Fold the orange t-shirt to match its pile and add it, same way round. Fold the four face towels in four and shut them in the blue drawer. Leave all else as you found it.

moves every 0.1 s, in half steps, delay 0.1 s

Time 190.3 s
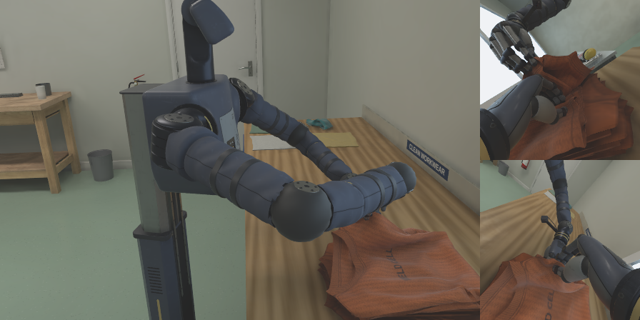C520 R580627478501596527504473596000t516537624i521552625m504552625r488547622l472549609e525577388 L581655484500581441500559581015t515468624i521438626m504438625r488438622l472437609e551608599

L499498498t500505500i500497500l500496500
L499496498t500508500i500495500m500495500r500495500l500495500
L499498498m500497500
L499498498t500509500i500495500m500495500r500495500l500495500
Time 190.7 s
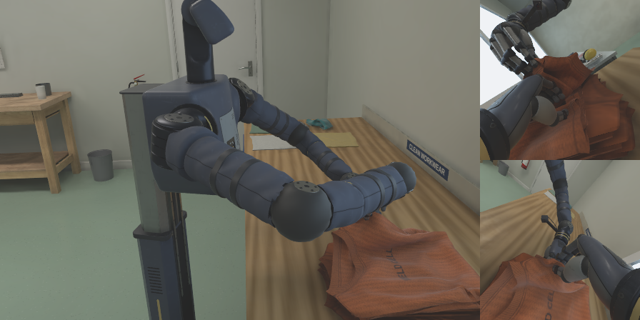C520 R580627478501596527504473596000t516537624i521552625m504552625r488547622l472549609e525577388 L581654483500581441500559581025t515474624i521434625m504433625r488433622l472431609e551608599

L499496498t500508500
L501492502
L501486510t500505500
L499476519
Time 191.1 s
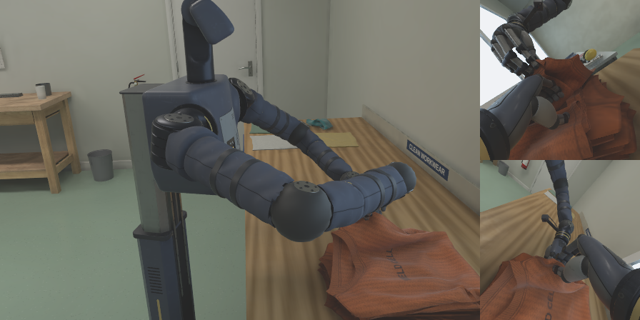C520 R580627478501596527504473596000t516537624i521552625m504552625r488547622l472549609e525577388 L581653483500581441500559581036t515480624i521430625m504430625r487429622l472427609e551607599

L500468527t500500501i500501500r500502500l500502500
L501466537504498499500t501492499i500503499m500502499r500506500l500506500
L503468545508498500500t501486498i499506499m500503499
L504472549511498501500t500498500i500501500m500501500r500500499l501500500
